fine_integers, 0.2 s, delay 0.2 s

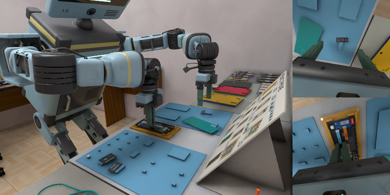R 473 -12 785, 1 0 -100, 0 100 0, 8. L 598 231 821, 0 0 -100, 0 100 0, 100. Base. Camera 855 -558 1098, -56 77 -31, 82 58 -5
47264,-1179,78530,70,31312,16,792,59794,23051,82142,-32,-31382,19,9951,0,0,0

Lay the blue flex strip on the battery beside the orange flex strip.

47050,-846,78322,54,31335,50,700,59791,23035,82128,-32,-31398,19,9951,1,-6,0
